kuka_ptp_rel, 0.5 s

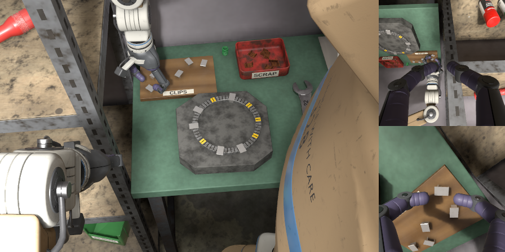R joints 68 33 -87 45 -71 -7 128, 454 -394 34, 0 0 -100, 88 -47 0, 31, tips 0 -25 130, 0 23 131. L joints 92 14 -83 94 -63 -1 5, 420 -33 290, 15 -54 -83, 97 26 0, 14, tips 0 15 146, 0 -15 147. Torso joints 643. Base. Camera 168 264 896, 15 -53 -83, -98 -19 -6

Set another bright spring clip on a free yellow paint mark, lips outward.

R: PTP_REL {A1 -1.07, A2 -8.29, A3 -4.48, A4 -17.90, A5 2.80, A6 7.37, A7 -8.02}
R: GRIP(30.6)
L: GRIP(14.2)
